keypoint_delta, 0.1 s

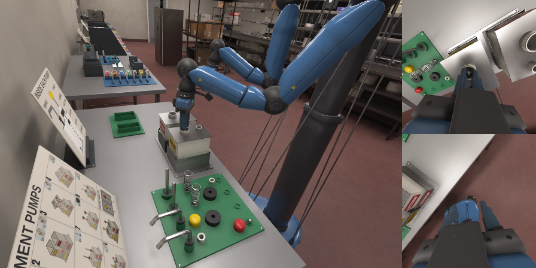R 64 365 1117, -16 99 4, 21 -1 98, 54. L -32 399 719, 0 100 0, 23 0 97, 14. Base. Camera 589, 5 52 85, 100 -9 0

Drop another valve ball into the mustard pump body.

R500500500500500500500500500 L500504500499500495501500505 B500500500
